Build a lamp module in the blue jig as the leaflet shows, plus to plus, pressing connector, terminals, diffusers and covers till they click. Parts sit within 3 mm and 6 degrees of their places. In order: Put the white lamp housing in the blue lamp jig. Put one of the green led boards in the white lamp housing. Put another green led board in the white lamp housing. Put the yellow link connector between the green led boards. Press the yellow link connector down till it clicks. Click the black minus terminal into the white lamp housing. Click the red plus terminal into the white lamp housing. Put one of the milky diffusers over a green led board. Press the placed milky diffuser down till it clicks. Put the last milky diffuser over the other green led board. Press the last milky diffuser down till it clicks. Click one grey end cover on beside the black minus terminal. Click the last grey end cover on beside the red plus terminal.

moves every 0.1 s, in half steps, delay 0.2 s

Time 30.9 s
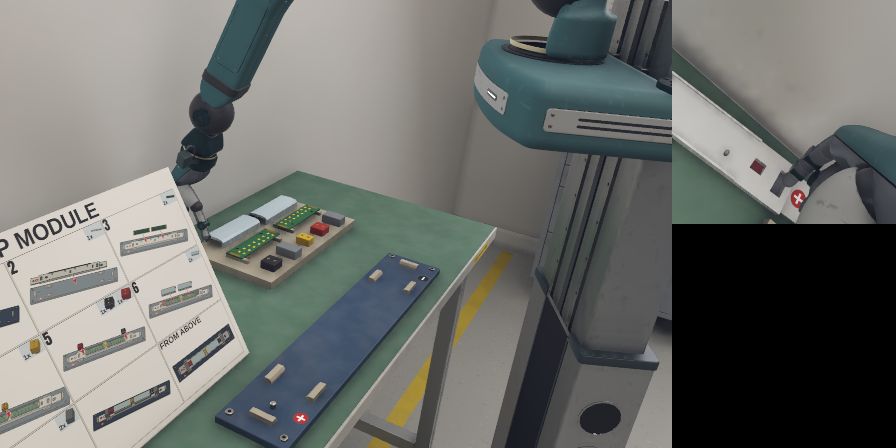C526 R442639513526594479417533544052t515501625i515593626m506544574e497505501

R435502410500498531500t499490499i499511499m500500502
R434504408496500532500m500500502
R434506408494500533500
R438506413494500533500
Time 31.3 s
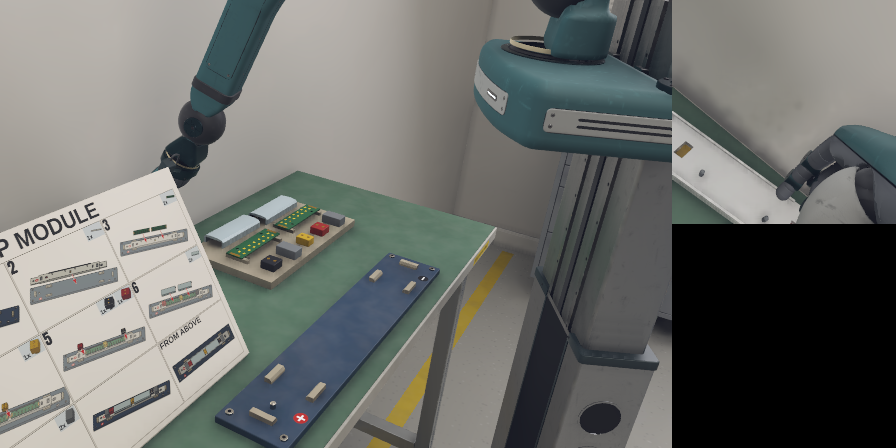C526 R428637495506598479411515543040t515509625i515586626m506544574e494505489

R448504427493498529500
R461502446495500520500
R480502470497500511500t500499500
R493500489
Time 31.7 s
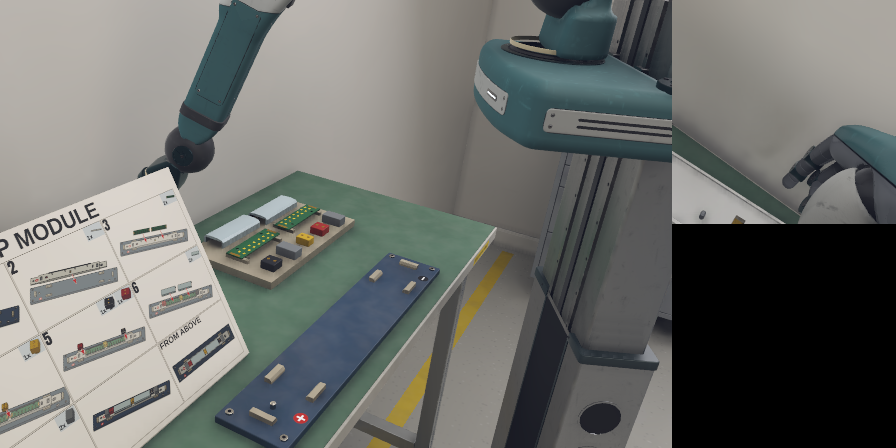C526 R417638481489596475409501542049t515503624i515591626m506544575e492510482

hold
hold
R498516494t500504500i500497500
R498530492500498500500t500505500m500500499
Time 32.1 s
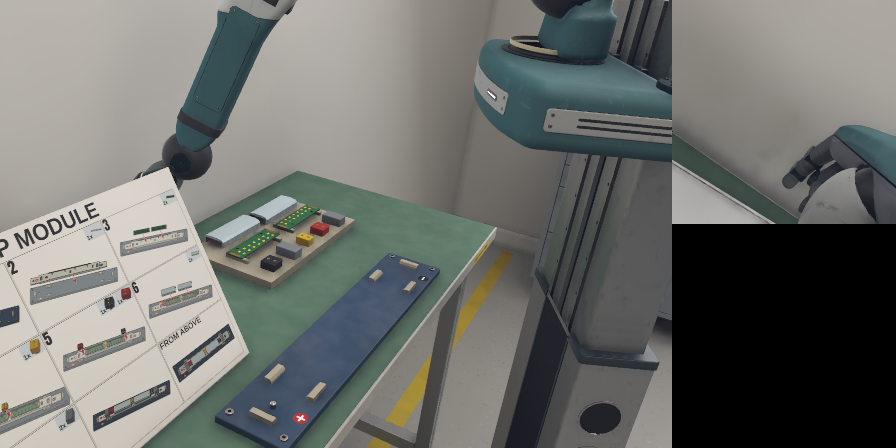C526 R415638479486596474409498542050t515502624i515591626m506544575e492512480

R498534494t500503500m500500499
R499530498t500504500i500498500
R500528500t500501500i500501500m500500501
R501528502t500499500i500499500m500500501
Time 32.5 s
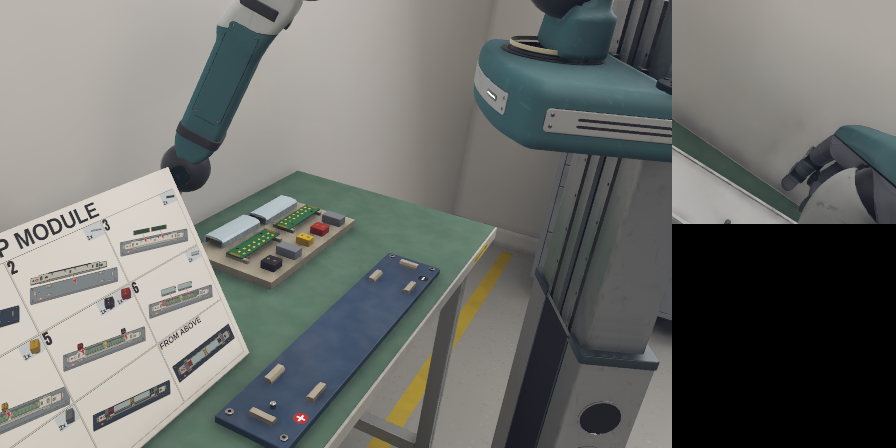C526 R415643478487596474409498541045t515506624i515588626m506544574e492517480

R501526502t500499500
R501524502i500499500
R500516500
hold
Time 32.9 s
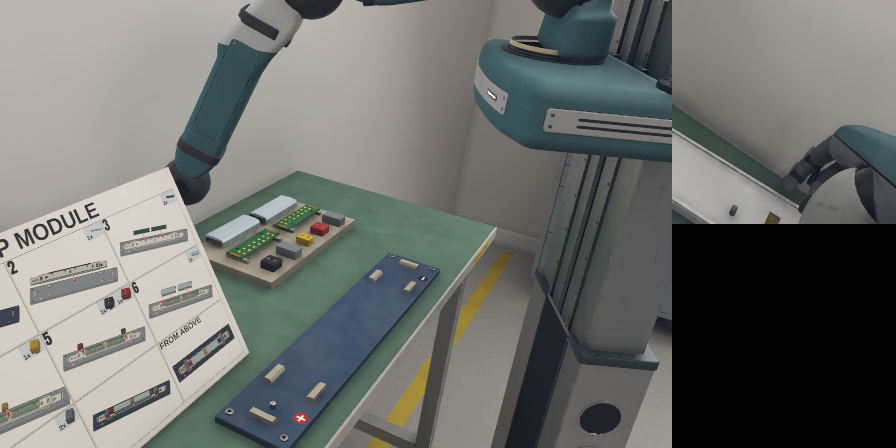C526 R415649478487596474409498542044t515507624i515587626m506544575e493523480

hold
Rt500505501i500497500
hold
Rt500505500i500496500
Rt500503500i500496500
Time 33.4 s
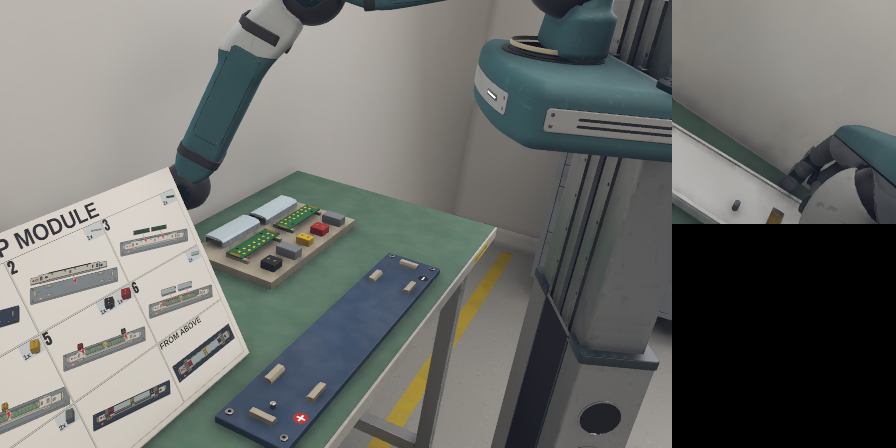C526 R415650478487596474409498542042t515507625i515586626m506544575e493525480

Ri500496500
Rt500503500i500496500
Ri500501500
hold
Rt500504500
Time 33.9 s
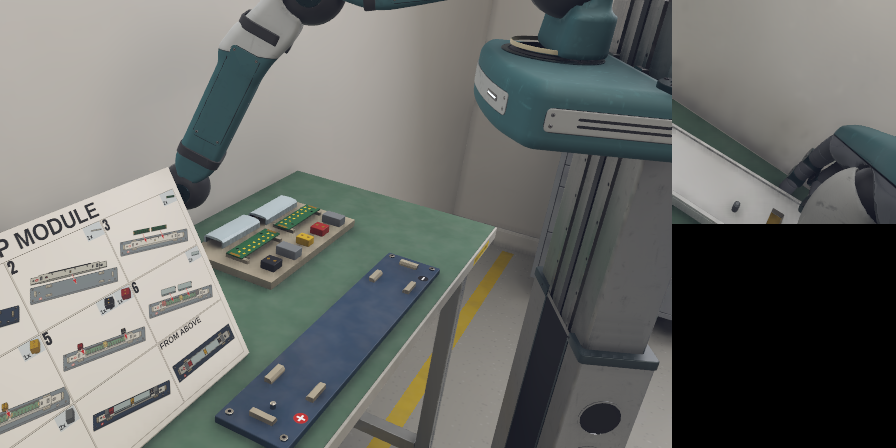C526 R415650478487596474409499542038t515510625i515581626m506544575e493525480

Rt500504500
hold
Rt499504500
hold
Rt499504500
hold
Rt499504500
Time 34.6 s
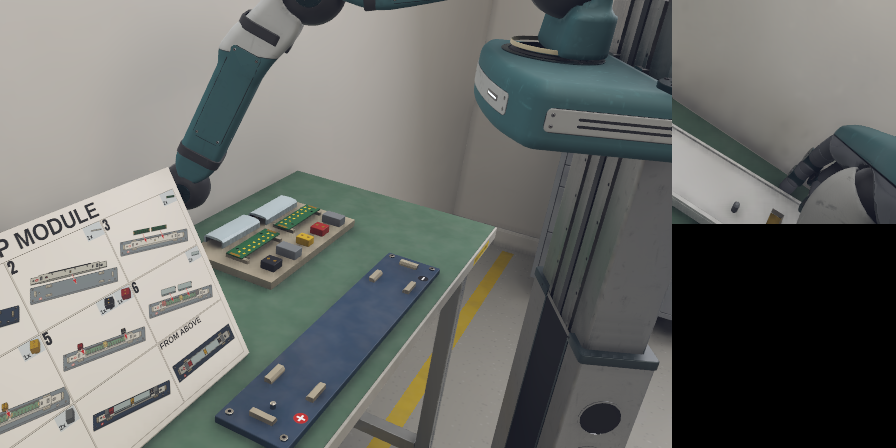C526 R415650478487596474409499542035t515514625i515583626m506544575e493525480

hold
Rt500501500i501499500
Rt500505499i501494499m500500498
Rt500509499i501490499m500500497
Rm500500497
Rt500511498i500490499m500500497
Rm500500497
Rm500500497
Rt500511499m500500497
Rt500513499i501489499m500500497
